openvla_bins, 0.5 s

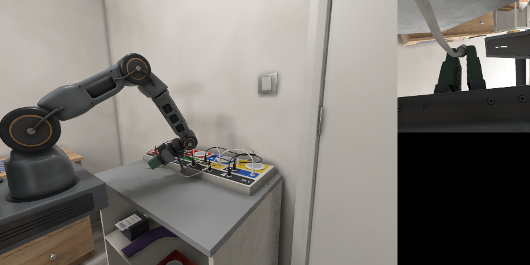R -198 136 799, -82 57 9, 3 20 -98, 11. Base. Camera 1140, -3 -98 -18

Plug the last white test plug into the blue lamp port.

169 75 149 146 122 66 0 128 128 128
